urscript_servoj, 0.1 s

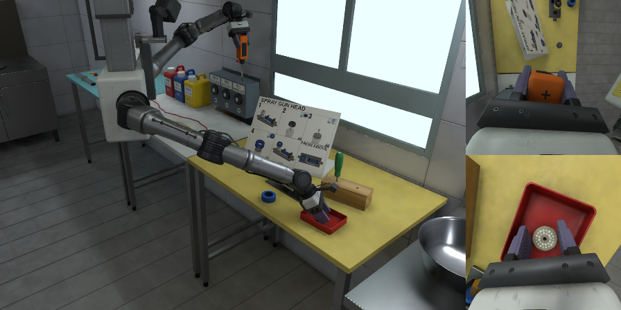R joints 82 42 -115 43 -96 33 40, 722 -546 28, 54 -25 -80, -41 -91 0, 47. L joints 123 45 -90 85 -53 81 -22, 542 195 513, 20 -54 -82, -94 -34 0, 42. Torso joints 348. Base. Camera 227 -1651 884, 12 88 -46, 99 -15 -1
servoj([1.4230, 0.7370, -2.0141, 0.7589, -1.6752, 0.5676, 0.7040]) # right
rq_move(127) # right
servoj([2.1425, 0.7826, -1.5761, 1.4898, -0.9298, 1.4217, -0.3925]) # left
rq_move(141) # left
set_torso([0.348])
set_base([0.000, 0.000, 0.0000])

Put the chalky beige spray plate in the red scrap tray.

servoj([1.4228, 0.7364, -2.0138, 0.7577, -1.6745, 0.5677, 0.7031]) # right
rq_move(104) # right
servoj([2.1435, 0.7819, -1.5757, 1.4876, -0.9293, 1.4234, -0.3932]) # left
rq_move(186) # left
set_base([0.000, 0.000, -0.0004])
